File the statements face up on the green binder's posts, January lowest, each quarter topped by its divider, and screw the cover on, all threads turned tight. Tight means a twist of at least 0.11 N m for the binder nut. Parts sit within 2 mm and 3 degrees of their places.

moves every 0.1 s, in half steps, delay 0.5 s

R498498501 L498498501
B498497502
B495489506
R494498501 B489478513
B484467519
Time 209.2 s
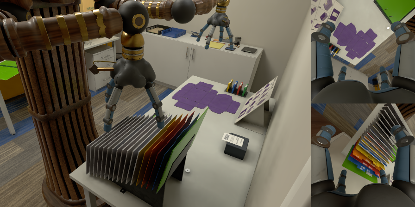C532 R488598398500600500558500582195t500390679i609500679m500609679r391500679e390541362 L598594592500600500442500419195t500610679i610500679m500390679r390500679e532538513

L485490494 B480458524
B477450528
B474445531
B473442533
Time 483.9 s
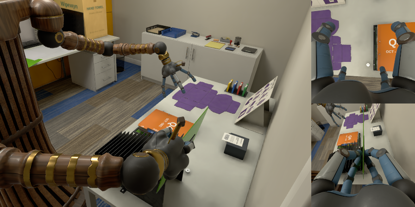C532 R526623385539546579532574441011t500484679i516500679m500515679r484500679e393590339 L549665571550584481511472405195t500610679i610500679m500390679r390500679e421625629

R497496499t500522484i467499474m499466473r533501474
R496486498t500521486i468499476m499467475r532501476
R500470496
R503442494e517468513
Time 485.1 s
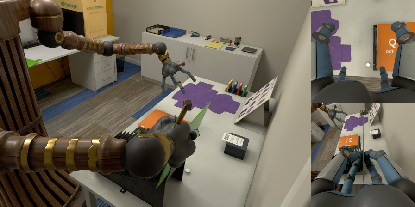C532 R529604382540547579532574440002t500489677i511501678m501510677r490499677e397576343 L549665571550584481511472405195t500610679i610500679m500390679r390500679e421626629

R493450545516514500500
R485468555521518500500
R479488560521518500500
R473508566520516498500e447528452
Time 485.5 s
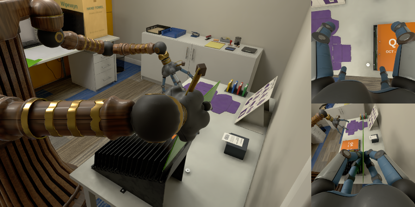C532 R532579380540546579532574441002t500489677i511501678m501510677r490499677e405564352 L549664570550584481511472405195t500610679i610500679m500390679r390500679e421625629

R471518570522516499500e448530456
R466528577525520500500
R461536584527522499500
R455542590528522500500i468497475r530504477
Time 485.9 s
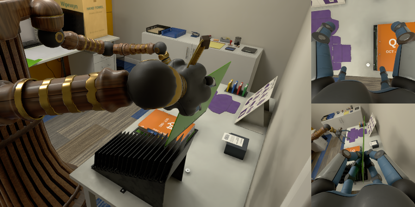C532 R532569390547539579525580446002t500489677i511501678m501510677r490499677e394564342 L549664570550584481511472405195t500610679i610500679m500390679r390500679e421625629

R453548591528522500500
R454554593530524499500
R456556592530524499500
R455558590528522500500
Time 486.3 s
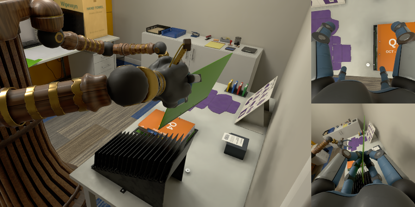C532 R527573407558527577518588456002t500489677i511500678m501510677r490499677e382569332 L549665571550584481511472405195t500610679i610500679m500390679r390500679e421625629

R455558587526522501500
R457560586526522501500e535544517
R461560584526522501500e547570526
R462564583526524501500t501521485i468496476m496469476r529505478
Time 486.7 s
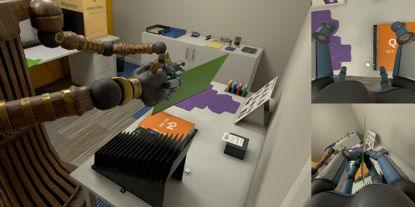C532 R519584427571512569511595472002t500489677i511500677m502510677r490499677e376574328 L549664571550584481511472405195t500610679i610500679m500390679r390500679e421625629

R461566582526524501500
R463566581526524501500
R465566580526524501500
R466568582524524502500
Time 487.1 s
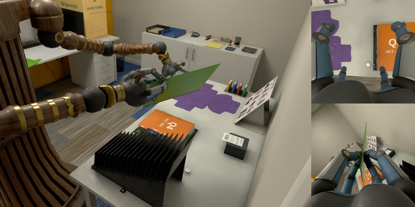C532 R510597446582501557506599490002t500489677i511500677m502510677r490499677e382582332 L549664571550584481511472405195t500610679i610500679m500390679r390500679e421625629

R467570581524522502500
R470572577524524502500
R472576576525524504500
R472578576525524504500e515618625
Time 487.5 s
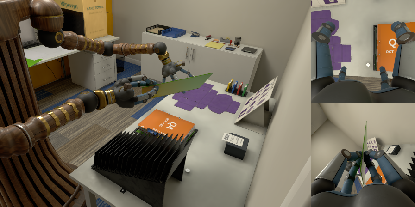C532 R503612463591494541503600508002t500489677i511500677m502510677r490499677e394607344 L549664570550584481511472405195t500610679i610500679m500390679r390500679e421625629

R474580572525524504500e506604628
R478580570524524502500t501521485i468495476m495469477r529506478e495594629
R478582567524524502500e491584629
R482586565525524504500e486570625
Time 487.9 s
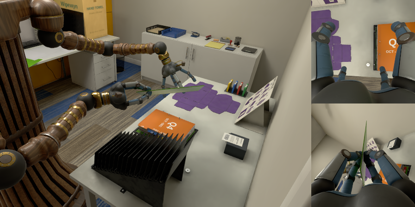C532 R497628480597492523502597525002t500489677i511500677m502510677r490499677e401636367 L549664571550584481511472405195t500610679i610500679m500390679r390500679e421625629

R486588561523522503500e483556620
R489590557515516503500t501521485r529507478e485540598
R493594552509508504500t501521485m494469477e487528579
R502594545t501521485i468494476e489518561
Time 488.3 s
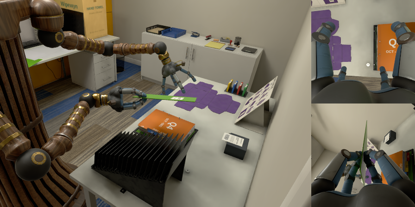C532 R492646496600493504505591542002t500489677i511500677m502510677r490499677e401657394 L549664571550584481511472405195t500610679i610500679m500390679r390500679e421625629

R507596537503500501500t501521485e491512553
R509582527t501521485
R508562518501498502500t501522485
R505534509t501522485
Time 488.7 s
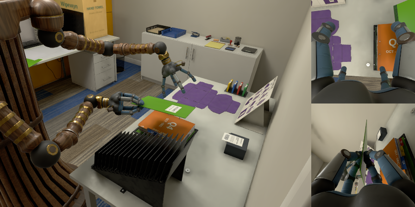C532 R489667509599497489508584553002t500489677i511500677m502510677r490499677e397667416 L549665571550584481511472405195t500610679i610500679m500390679r390500679e421625629

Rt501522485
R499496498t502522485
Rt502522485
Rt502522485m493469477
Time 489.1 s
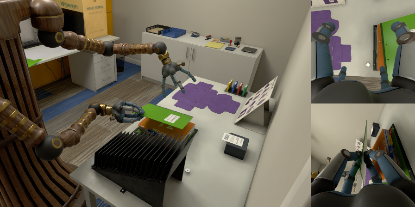C532 R491686517599498488508584554002t500489677i511500677m502510677r490499677e395669426 L549665571550584481511472405195t500610679i610500679m500390679r390500679e421625629

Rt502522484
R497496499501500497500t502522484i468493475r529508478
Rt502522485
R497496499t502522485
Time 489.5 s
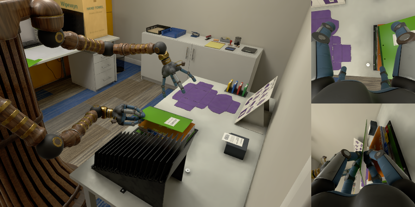C532 R491689517599500489506584554002t500489677i511500677m502510677r490499677e395669426 L549664570550584481511472405195t500610679i610500679m500390679r390500679e421625629

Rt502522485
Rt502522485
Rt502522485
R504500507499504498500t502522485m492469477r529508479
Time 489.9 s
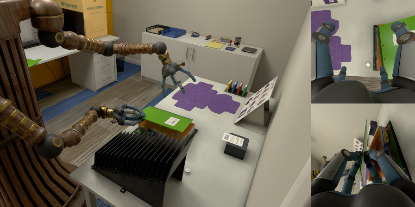C532 R492689517599500489507584554002t500489677i511500677m502510677r490499677e395669426 L549664571550584481511472405195t500610679i610500679m500390679r390500679e421625629

R517506525498512497500t502522484
R520510535498516497500t502522484
R516514532499514498500t502522484
R509514520499510498500t502522484
R501512506t502522484
R496508498t502522484i468492475
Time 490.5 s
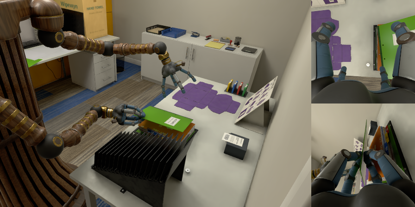C532 R493690518599499486508584554002t500489677i511500677m502510677r490499677e396668432 L549664570550584481511472405195t500610679i610500679m500390679r390500679e421625629

R494502494t502522484
R494498497500500500500t502522484
R497496499497500502500t502522484m491469476
R500496500495500503500t502522484r529509478
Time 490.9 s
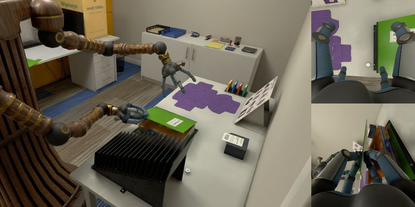C532 R496693525597498477514585551002t500489677i511500677m502510677r490499677e397666445 L549665571550584481511472405195t500610679i610500679m500390679r390500679e421625629

Rt502522484
Rt502522484
Rt502522484
Rt502522484
